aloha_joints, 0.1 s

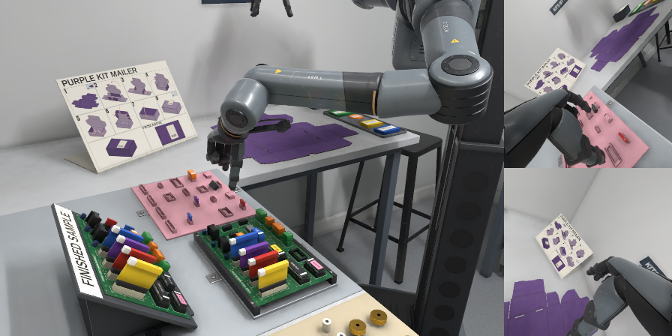R joints 49 74 -18 116 -110 93 -136, 508 -196 1239, 0 0 -100, 100 0 0, 96, tips 17 -13 122, 29 106 123, 6 107 125, -18 107 121. L joints -17 66 6 111 93 -56 -53, 456 406 942, 12 0 -99, -59 81 -7, 47, tips 17 -3 124, 28 -90 125, 6 -44 75, -13 -40 67. Torso joints 754. Base. Camera 159 1225 1342, 26 -88 -41, -96 -28 0
[-0.301, 1.146, 0.112, 1.939, 1.615, -0.974, -0.930, 0.49, 0.017, -0.003, 0.124, 0.028, -0.090, 0.125, 0.006, -0.044, 0.075, -0.013, -0.040, 0.067, 0.862, 1.291, -0.306, 2.029, -1.913, 1.626, -2.379, 1.00, 0.017, -0.013, 0.122, 0.029, 0.106, 0.123, 0.006, 0.107, 0.125, -0.018, 0.107, 0.121, 0.754, 0.000, 0.000, 0.000]

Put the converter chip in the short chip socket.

[-0.299, 1.141, -0.043, 2.078, 1.196, -0.734, -0.550, 0.36, 0.017, -0.014, 0.124, 0.027, -0.080, 0.125, 0.006, -0.044, 0.075, -0.013, -0.040, 0.067, 0.867, 1.288, -0.308, 2.027, -1.914, 1.628, -2.379, 1.00, 0.017, -0.013, 0.122, 0.029, 0.106, 0.124, 0.006, 0.107, 0.125, -0.018, 0.107, 0.121, 0.754, 0.000, 0.000, 0.000]
